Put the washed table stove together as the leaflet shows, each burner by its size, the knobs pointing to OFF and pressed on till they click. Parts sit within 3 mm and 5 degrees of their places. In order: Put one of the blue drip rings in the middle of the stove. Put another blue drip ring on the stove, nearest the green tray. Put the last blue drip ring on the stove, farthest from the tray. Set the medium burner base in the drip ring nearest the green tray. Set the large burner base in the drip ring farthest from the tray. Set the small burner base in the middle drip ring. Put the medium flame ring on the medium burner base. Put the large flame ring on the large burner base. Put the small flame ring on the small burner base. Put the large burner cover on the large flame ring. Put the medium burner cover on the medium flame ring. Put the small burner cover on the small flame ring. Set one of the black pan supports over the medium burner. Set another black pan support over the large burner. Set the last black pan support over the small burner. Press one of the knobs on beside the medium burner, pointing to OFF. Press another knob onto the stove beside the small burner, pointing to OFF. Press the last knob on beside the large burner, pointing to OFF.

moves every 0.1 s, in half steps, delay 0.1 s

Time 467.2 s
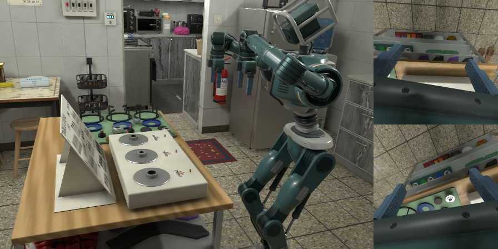C521 R539593643499600499516499401110e555551716 L565586587500600501515501401110e588549518

hold
B503500504
B512502515
B525504530
B537506544
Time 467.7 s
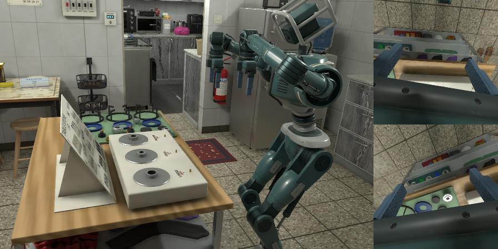C521 R536593639499600499518499402110e551551714 L564585584500600500518500402110e588549517

B547507555
B553509564
B558510570
B560511573
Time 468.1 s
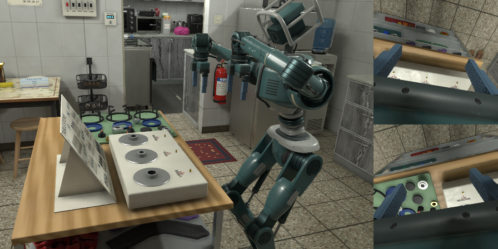C521 R516593613499600499535499406110e521551692 L553586564500600501535501406110e589549503

B560511572
B556510568
B549509560
B541507550
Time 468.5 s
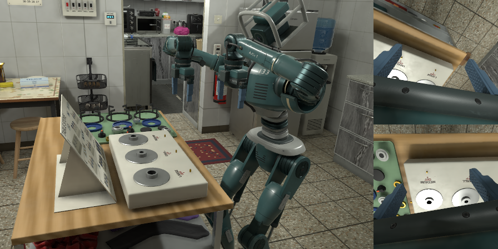C521 R498593577500600499554499416110e486551655 L544586537500600501554501416110e593549485

B532505539
B520503525
B508501510
hold
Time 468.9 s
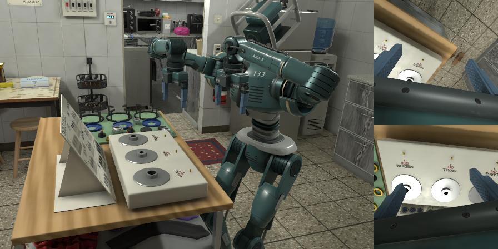C521 R492593558500600499562500422110e470551630 L543586523500600501562501422110e597549475

hold
hold
hold
hold
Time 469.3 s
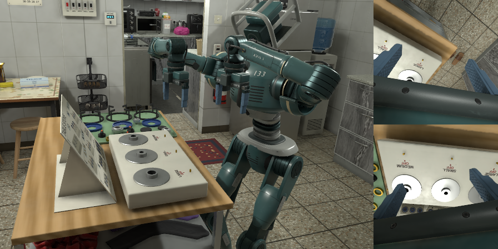C521 R493593559500600499562499422110e470551630 L543586524500600501562501422110e597549475

hold
R494508517500506500500
R488518536501512499500
R480528563501518499500
R475534581503526497500
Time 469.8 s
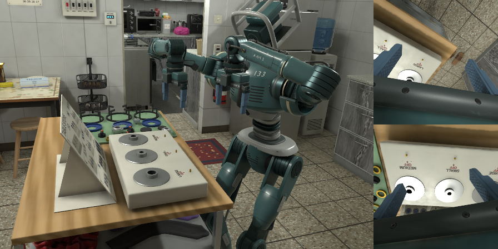C521 R492594561500600499560499420110e470552634 L543586523500600501562501422110e597549475

R471540597502530496500
R465544605502532496500
R465546611503534497500e528534620
R466548612504536496500
